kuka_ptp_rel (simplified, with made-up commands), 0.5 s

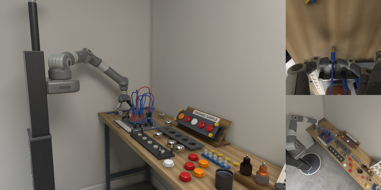R joints -53 79 -47 80 37 60 -12, 621 184 29, -4 -19 -98, 98 -18 0, 21, tips 0 -23 158, 30 125 157, 0 21 160, -30 125 157. Torso joints 977. Base. Camera -228 -1531 558, 51 84 -18, 86 -51 1

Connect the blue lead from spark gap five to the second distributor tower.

PTP_REL {A1 1.02, A2 2.03, A3 0.53, A4 -0.39, A5 2.82, A6 -1.78, A7 -1.27}
GRIP(20.3)
SET_torso({t1 -1.0})
